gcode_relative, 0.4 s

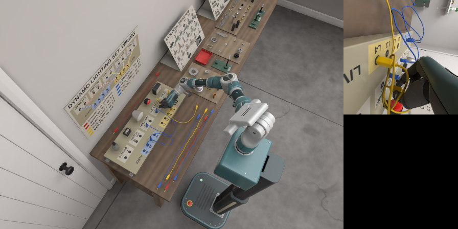R 600 -254 42, 75 34 -56, -40 92 1, 2, tips 15 34 124, 16 56 125, 7 45 65, -10 43 58, -22 41 52. Base. Camera 161 444 1482, 21 -41 -89, -87 -49 2

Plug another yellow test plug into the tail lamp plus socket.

G91 G1 X0.6 Y-0.2 Z-5.9 A0.0 B0.0 C0.0 S0.0
